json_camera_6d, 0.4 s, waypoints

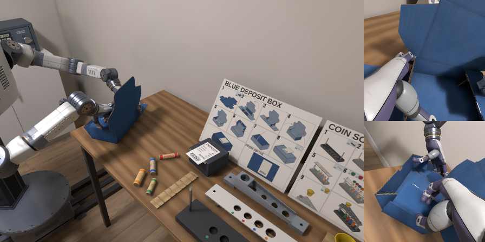R -350 14 1168, 4 76 65, 28 -63 72, 28, tips 16 28 123, 21 70 122, 6 71 123, -10 40 61, -21 40 55. L -300 -47 1310, -11 95 -29, -99 -14 -6, 96, tips 15 36 106, 21 -130 107, 4 -131 108, -13 -131 105, -31 -125 83. Base. Camera 1553, 0 -81 -58
{"right": {"position": [-0.350, 0.014, 1.168], "rotation": [-0.958, -0.152, 0.244, 0.284, -0.631, 0.722], "gripper": 0.028, "thumb": [0.016, 0.028, 0.123], "index": [0.021, 0.070, 0.122], "middle": [0.006, 0.071, 0.123], "ring": [-0.010, 0.040, 0.061], "little": [-0.021, 0.040, 0.055]}, "left": {"position": [-0.300, -0.047, 1.310], "rotation": [0.099, -0.275, -0.956, -0.988, -0.138, -0.063], "gripper": 0.096, "thumb": [0.015, 0.036, 0.106], "index": [0.021, -0.130, 0.107], "middle": [0.004, -0.131, 0.108], "ring": [-0.013, -0.131, 0.105], "little": [-0.031, -0.125, 0.083]}, "base": [0.000, 0.000, 0.000]}

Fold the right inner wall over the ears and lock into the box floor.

{"right": {"position": [-0.356, 0.049, 1.184], "rotation": [-0.960, -0.162, 0.228, 0.275, -0.407, 0.871], "gripper": 0.036, "thumb": [0.015, 0.020, 0.125], "index": [0.023, 0.071, 0.125], "middle": [0.006, 0.070, 0.126], "ring": [-0.010, 0.040, 0.066], "little": [-0.021, 0.039, 0.060]}, "left": {"position": [-0.299, -0.045, 1.308], "rotation": [0.091, -0.274, -0.957, -0.989, -0.140, -0.054], "gripper": 0.096, "thumb": [0.015, 0.036, 0.106], "index": [0.024, -0.126, 0.110], "middle": [0.004, -0.131, 0.108], "ring": [-0.013, -0.130, 0.105], "little": [-0.031, -0.125, 0.083]}, "base": [0.000, 0.000, 0.001]}
